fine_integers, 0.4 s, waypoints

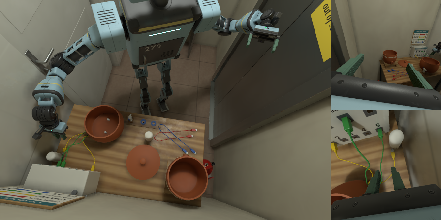R 367 -671 163, 29 -15 -95, -49 -87 -1, 28. L 342 434 483, 72 -69 -7, -69 -70 -19, 110. Base. Camera 725 -266 1103, -32 19 -93, 34 94 7
36650,-67121,16261,29301,-7613,4904,2795,34186,43449,48342,18203,-9461,18392,11000,0,0,0

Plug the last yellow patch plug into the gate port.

36842,-71776,9557,27475,-7786,8516,2795,34187,43440,48353,18207,-9462,18391,11000,1,0,-2
